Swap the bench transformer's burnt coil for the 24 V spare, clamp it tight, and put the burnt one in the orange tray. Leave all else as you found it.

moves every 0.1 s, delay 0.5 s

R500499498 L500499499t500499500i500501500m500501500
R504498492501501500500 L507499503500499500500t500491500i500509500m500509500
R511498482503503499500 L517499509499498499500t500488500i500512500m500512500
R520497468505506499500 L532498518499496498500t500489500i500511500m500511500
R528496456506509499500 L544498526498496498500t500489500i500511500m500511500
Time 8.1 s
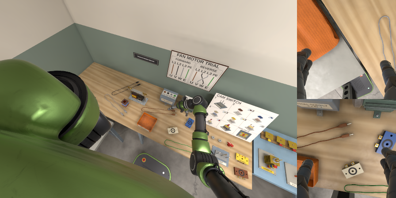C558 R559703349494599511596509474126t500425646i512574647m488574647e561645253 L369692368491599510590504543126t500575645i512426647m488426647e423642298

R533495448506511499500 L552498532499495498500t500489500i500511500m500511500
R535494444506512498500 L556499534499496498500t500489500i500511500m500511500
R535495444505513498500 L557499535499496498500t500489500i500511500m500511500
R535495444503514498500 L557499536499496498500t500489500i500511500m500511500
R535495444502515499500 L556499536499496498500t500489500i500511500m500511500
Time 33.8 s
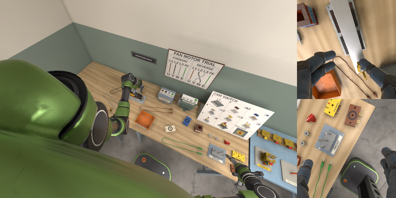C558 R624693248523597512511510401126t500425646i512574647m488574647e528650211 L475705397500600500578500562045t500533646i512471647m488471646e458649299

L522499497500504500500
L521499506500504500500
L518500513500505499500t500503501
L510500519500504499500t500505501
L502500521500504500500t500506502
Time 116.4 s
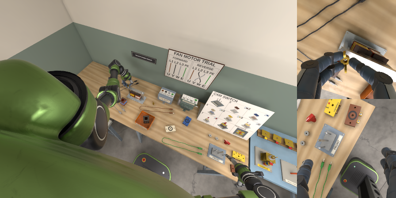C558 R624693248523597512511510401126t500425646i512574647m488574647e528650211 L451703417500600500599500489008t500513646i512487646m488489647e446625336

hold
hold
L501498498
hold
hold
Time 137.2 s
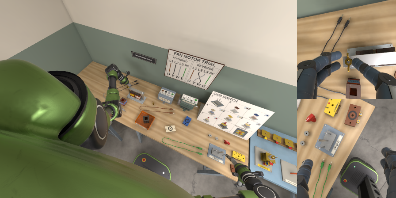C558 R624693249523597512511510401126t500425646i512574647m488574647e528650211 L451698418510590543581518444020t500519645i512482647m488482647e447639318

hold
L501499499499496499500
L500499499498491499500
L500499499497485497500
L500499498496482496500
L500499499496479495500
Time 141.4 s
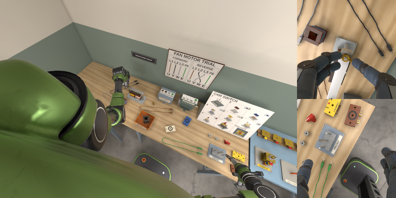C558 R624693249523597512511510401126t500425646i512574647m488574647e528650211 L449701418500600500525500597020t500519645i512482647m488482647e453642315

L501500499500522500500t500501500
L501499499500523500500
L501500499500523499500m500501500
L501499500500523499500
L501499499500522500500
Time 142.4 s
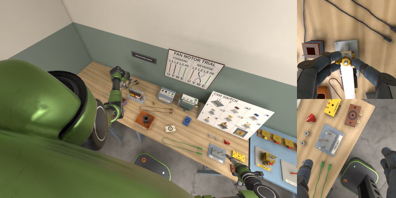C558 R624693249523597512512510401126t500425646i512574647m488574647e528650211 L449705419500600500566500575020t500519645i512482647m488482647e450638320

L502500498505523506500
L502500498505523506500
L502500498505523506500t500501500
L501499498506523506500
L501499498507522505500
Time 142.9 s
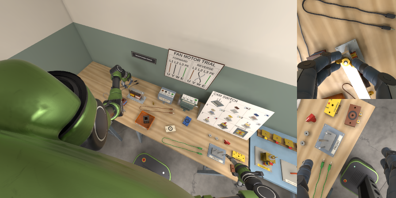C558 R624693249523597512511510401126t500425646i512574647m488574647e528650211 L450704419493600506587503550020t500519646i512482647m488482647e450637322

L501499498506518504500
L500499498504514503500
L500499499503511502500
L500500499503510502500m500502499
L500500499503509502500
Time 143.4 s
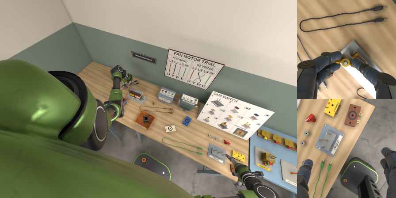C558 R624693249523597512511510401126t500425646i512574647m488574647e528650211 L450704419489598516597507523019t500519645i512482647m488481647e450638321

L500500499503509502500t500501500
L500500499503510502500
L500499499504510502500
L500499499504510502500m500502499
L500499499504510502500t500501501
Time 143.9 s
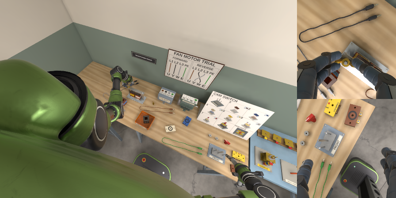C558 R624693249523597512511510401126t500425646i512574647m488574647e528650211 L450704419490597523599509506020t500519645i512482647m488481647e450639319

L500499499504510502500
L500499499504510503500t500501501
L500499499504510503500
L501500499504511502500m500503499
L501500499503511501500
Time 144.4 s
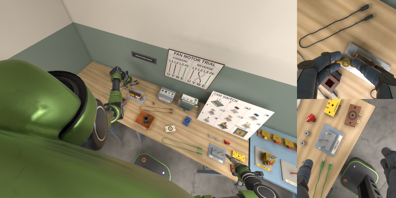C558 R624693249523597512511510401126t500425646i512574647m488574647e528650211 L451704418491596527600510498020t500519645i512482647m488482647e450640318

L501501499503510501500t500499500m500503499
L501501499503510502500
L500499499500499500500m500504499
Lt500498499
hold
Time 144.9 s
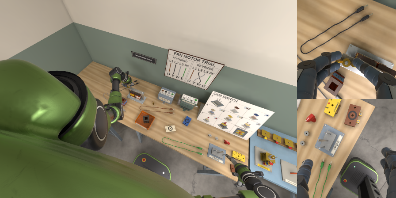C558 R624693249523597512511510401126t500425646i512574647m488574647e528650211 L450704418493594533598512486022t500521646i512482647m488481646e450640318

Lt500498499
Lm500505499
hold
Lt500497499
L501499499499497500500t500501499i500497500m500501499
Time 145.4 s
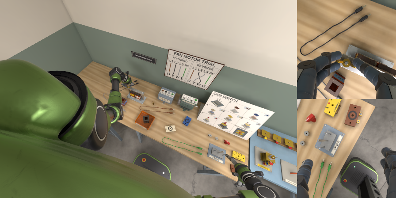C558 R624693249523597512512510401126t500425646i512574647m488574647e528650211 L450704418494594533598511487021t500520646i512482647m488481646e449640317

L501498499496491500500
L501492499495487499500
L501481499496490499500t500501500m500499500
L505471496497494499500m500497501
L514467492497497499500
L527469485496497498500
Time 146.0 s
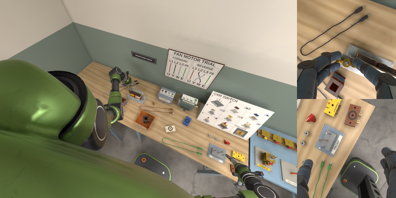C558 R624693249523597512511510401126t500425646i512574647m488574647e528650211 L450704418493594532599511488022t500521645i512481647m488481646e450640317

L542475479495496497500
L553483474494495497500
L559493470493495497500
L561501469493495497500
L560508469493495497500
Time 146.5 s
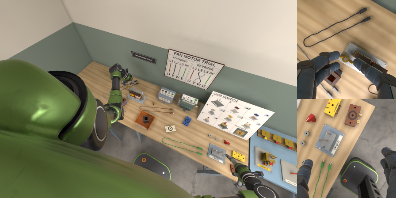C558 R624693248523597512511510401126t500425646i512574647m488574647e528650211 L453695417491596525600510499025t500521645i512479647m488480646e452641316

L559514471494496497500
L557521472494496497500
L554528472494496496500
L551535474494495496500
L545541477495496497500
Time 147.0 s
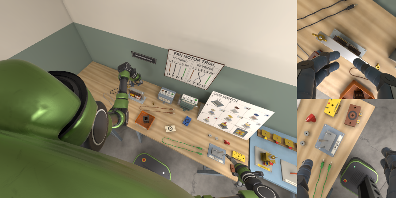C558 R624693249523597512511510401126t500425646i512574647m488574647e528650211 L476690405493599515600506506025t500521645i512479647m488479647e459645309

L539549480496496497500
L529555484496497498500
L520558489497497498500
L511553494498498498500
L504543497
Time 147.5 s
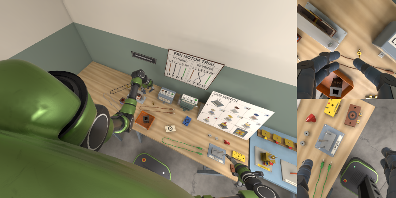C558 R624693249523597512511510401126t500425646i512574647m488574647e528650211 L500702394497600506599502512025t500521645i512479647m488479647e465647304

L500528499
L499514499
hold
hold
hold
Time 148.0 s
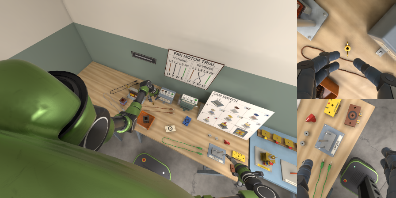C558 R624694249523597512511510401126t500425646i512574647m488574647e528650211 L511725389499600500599501516025t500521645i512479647m488479647e468645307

hold
hold
L499500500
hold
L499500500
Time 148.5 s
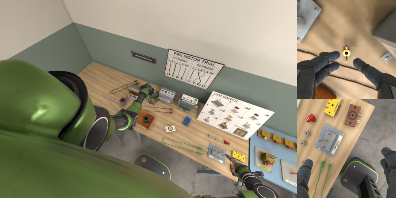C558 R624693249523597512511510401126t500425646i512574647m488574647e528650211 L511731388500600500599500516025t500521645i512479647m488479647e469644308

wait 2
L500503500500497500500
L501507502500493500500
L502512502500493500500
L501515501500494500500
L501517500
L500516499500499500500
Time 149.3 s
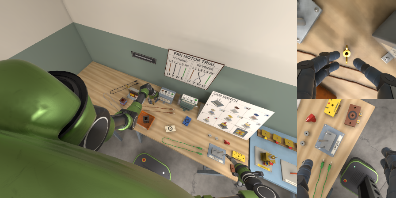C558 R624694249523597512511510401126t500425646i512574647m488574647e528650211 L511731389500600501599500517025t500521645i512479647m488479647e469644308

L500511499
hold
hold
Lt500497500i500504500m500504500
hold
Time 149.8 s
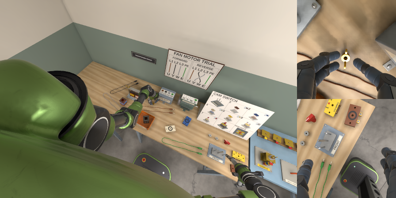C558 R624694249523597512511510401126t500425646i512574647m488574647e528650211 L511737390500600500597500525025t500521645i512479647m488479647e470642312

Lt500496500i500505500m500505500
Lt500496500i500505500m500505500
hold
Lt500496500i500505500m500504500
Li500505500m500505500
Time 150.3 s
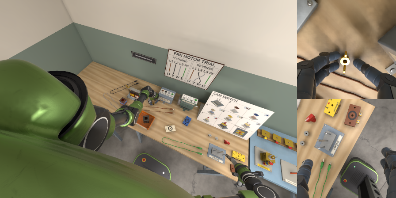C558 R624694249523597512511510401126t500425646i512574647m488574647e528650212 L511738390500600500597500524023t500520645i512481646m488480646e471642314

Lt500496500
Lt500501500i500505500m500502500
Lt500499500i500501500
Lt500496498i500503498m500504498
Lt500492497i500505498m500506498
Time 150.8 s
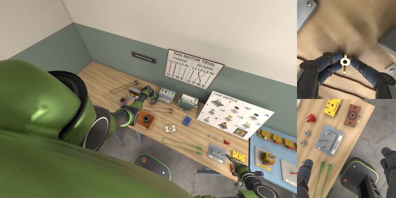C558 R624694249523597512511510401126t500425646i512574647m488574647e528650211 L511738390500600500597500524014t500516645i512486646m488485646e471642313

Lt500491497i500505498
Lt500492497
Li500505498
hold
hold
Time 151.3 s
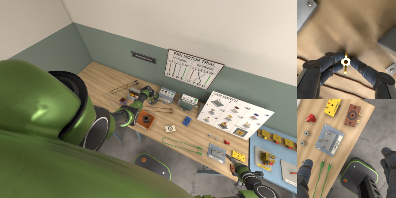C558 R624694249523597512511510401126t500425646i512574647m488574647e528650211 L511738390500600500597500524010t500515645i512489646m488487646e471642313

L499488498
L499473498
L497454500500503500500
L494442501500506500500
L487436504500510500500
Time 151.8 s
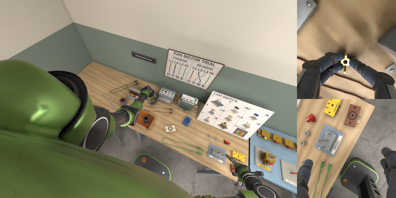C558 R624694249523597512511510401126t500425646i512574647m488574647e528650211 L511739390500600500597500524008t500514644i512489646m488488646e471642313

L479436507500514500500
L470440511499517500500t500494498m500507497
L464446514499520500500
L459456517499522501500
L457467517500523501500
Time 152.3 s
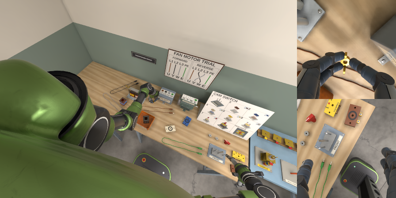C558 R624693248523597512511510401126t500425646i512574647m488574647e528650211 L510723390500600500598500520008t500513644i512489646m488487647e468645306

L460482516500523500500
L466496513500521500500
L477508508499516500500
L487515504499510501500
L495513500
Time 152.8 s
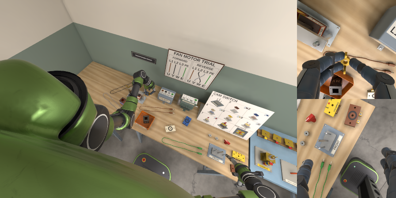C558 R624694249523597512511510401126t500425646i512574647m488574647e528650211 L497700396500600501600500493008t500514644i512489646m488488646e463643313

hold
hold
hold
hold
hold
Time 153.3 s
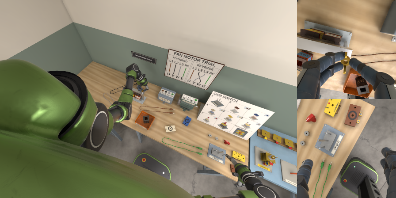C558 R624693248523597512511510401126t500425646i512574647m488574647e528650211 L485701400500600500595500468008t500514644i512489646m488488646e461639320

L501500499501500501500
L501501499501500502500
L501503499
L501503499501500501500
L501504499
L500504499
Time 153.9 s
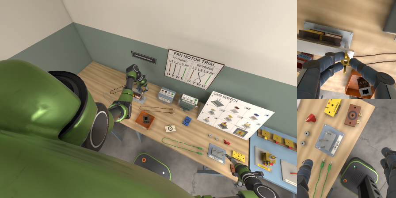C558 R624693248523597512511510401126t500425646i512574647m488574647e528650211 L485702400499600500595501468008t500514644i512489646m488488646e461639320

hold
hold
L500499499
hold
hold
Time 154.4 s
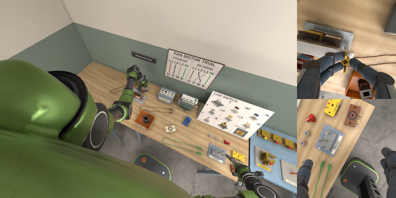C558 R624693248523597512511510401126t500425646i512574647m488574647e528650211 L485704400497600501595503468008t500514644i512489646m488488646e461639320

L500501499t500488495i500510496m500511496
L500504499t500480490i500516493m500517492
Lt500478489i500517492m500519491
Lt500484493i500512495m500514494
Lt500496498i500503499m500505498
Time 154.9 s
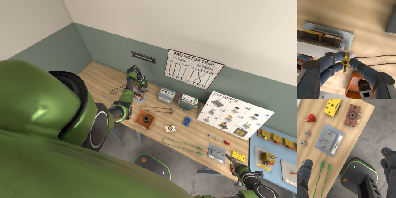C558 R624693249523597512511510401126t500425646i512574647m488574647e528650211 L485704400497600501595503468008t500514644i512489646m488488646e461639320

Lt500502501i500497501m500499500
Lt500503500i500496500m500498500
Lt500504500i500495500m500497500
Lt500504500i500494500m500496500
Lt500513501i500483501m500486500
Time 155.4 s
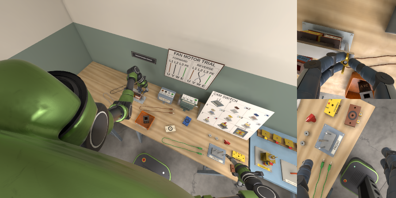C558 R624693249523597512511510401126t500425646i512574647m488574647e528650211 L485705400497600501595503468006t500512644i512492645m488488646e461639320

Lt500513501i500484501m500486500
Lm500490500
hold
hold
Lm500499500
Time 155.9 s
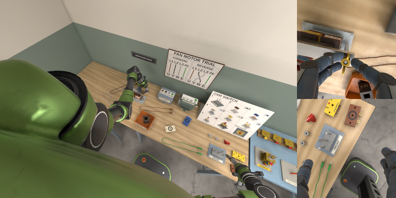C558 R624693248523597512511510401126t500425646i512574647m488574647e528650211 L485705400497600501595503468016t500518644i512486646m488483646e462639320

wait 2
L499499499
L494496497
L489493496
L484493492499500499500
L481496491499499497500
L479499493
L478500498500498498500
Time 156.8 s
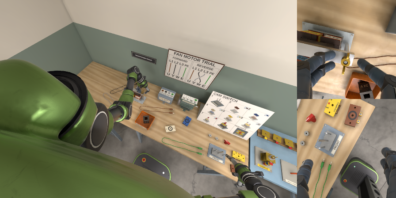C558 R624693248523597512511510401126t500425646i512574647m488574647e528650211 L485705400497600501595503468041t500530645i512471647m488471646e461639320

L481499506500498500500
L484499512t500499500
L490499517500498501500t500497500
L497499520t500496500
L505499522501498500500t500495500
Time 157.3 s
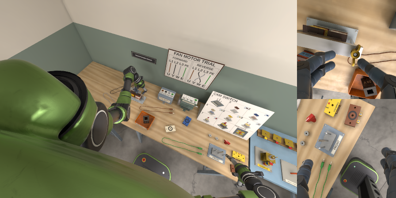C558 R624693249523597512511510401126t500425646i512574647m488574647e528650211 L478704398500600500595500469042t500530645i512471647m488471646e458641317

L513500518500498500500
L519500511501497500500
L522500502
L521499492501498500500t500502500
L517499485500498500500t500504500
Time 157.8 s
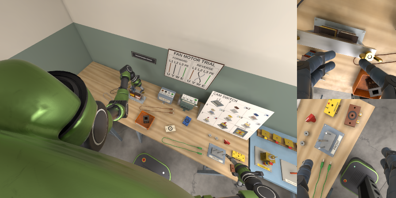C558 R624693249523597513511510401126t500425646i512574647m488574647e528650212 L474704404500600500596500471043t500531646i512471647m488471646e457636325

L511499479500498500500
L505500477500498500500t500506501
L496500477t500505501
L489500480500498500500t500505501
L483500486
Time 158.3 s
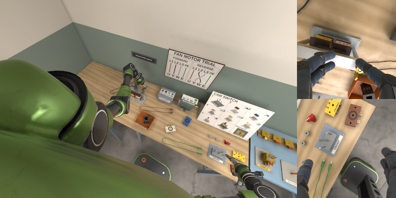C558 R624693248523597512511510401126t500425646i512574647m488574647e528650211 L480704406500600501596500474037t500526645i512471647m488471646e459636324

L480500493
L480500502499499500500t500498500
L482499510500498500500
L488499516t500495499
L495499520500498501500t500493499
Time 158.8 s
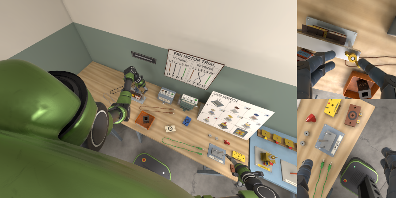C558 R624693248523597512511510401126t500425646i512574647m488574647e528650211 L480704398500600501597500477045t500533646i512471647m488471646e458642315

L503499523501498501500t500493499
L511499523501497501500t500494499
L517500514t500497499
L521500505501498500500
L521499495501498500500t500503501
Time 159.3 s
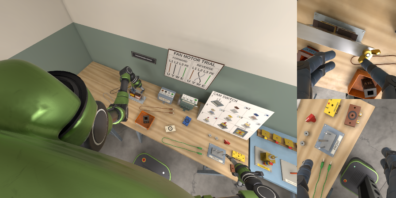C558 R624694249523597512511510401126t500425646i512574647m488574647e528650212 L473704400501600499598499478047t500535646i512471647m488471646e456640319

L519499487501498500500t500504501
L514499480500498500500t500505502
L507499477500498500500t500506501
L498500477500498500500t500506501
L491500479500498500500t500505501
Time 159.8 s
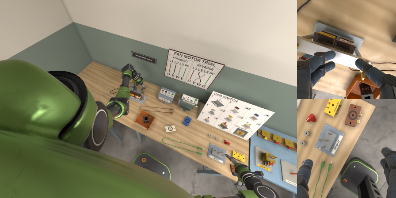C558 R624693248523597512512510401126t500425646i512574647m488574647e528650211 L478704406500600500598500480037t500525644i512471647m488471646e458636324

L484500484t500503501
L480500491500498500500
L480499501t500499500
L481500508t500497499
L486499515500499500500t500495499
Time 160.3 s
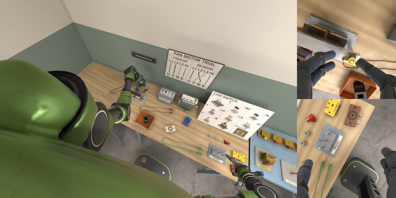C558 R624693248523597512511510401126t500425646i512574647m488574647e528650211 L481704399500600501599500484043t500531646i512471647m488471646e459642314

L492499519500498500500t500493499
L501499522t500492499
L509499523501497500500t500493499
L516500516t500497499
L520499508500497500500
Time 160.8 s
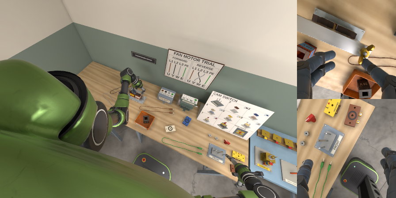C558 R624694249523597512511510401126t500425646i512574647m488574647e528650211 L474704398500600500599500486048t500536646i512471647m488471646e456642315

L522499498
L521498490501498500500t500504501
L516499483501498500500t500505501
L510499478t500506502
L501500477500498500500t500507502
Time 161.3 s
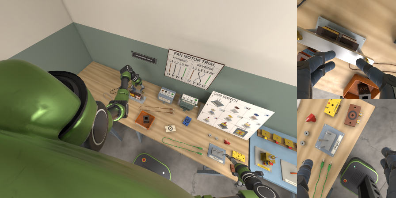C558 R624693249523597512512510401126t500425646i512574647m488574647e529650211 L476704405500600500599500488037t500525644i512471647m488471646e458638322

L495500478t500506501
L493500484
hold
Lt500499500
Lt500498500
